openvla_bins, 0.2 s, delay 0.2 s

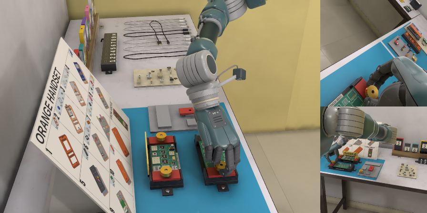R 139 130 847, 2 84 54, 40 49 -78, 17, tips 14 30 124, 24 61 125, 6 64 125, -11 43 56, -22 42 51. Base. Camera 616, -2 -84 -54

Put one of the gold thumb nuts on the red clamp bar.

128 128 128 129 176 160 7 128 128 128 128 128 128 128 128 128 128 128 128 128 128 128 128 128 128
